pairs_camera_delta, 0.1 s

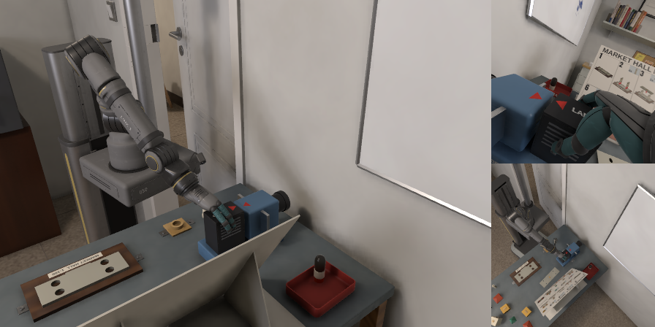R -52 141 1006, 45 74 50, 52 23 -82, 56, tips 14 4 105, 18 73 105, 3 73 105. Base. Camera 700, -3 -88 -47

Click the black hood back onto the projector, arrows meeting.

position x=-1 y=-1 z=+1 rotation rx=-0.4 ry=+0.2 rz=-0.3 grip=+2 thumb thumb_x=+0 thumb_y=-1 thumb_z=+0 index index_x=+1 index_y=+0 index_z=+0 middle middle_x=+0 middle_y=+2 middle_z=+0 | base forward=+0 left=+0 turn_left=+0.0
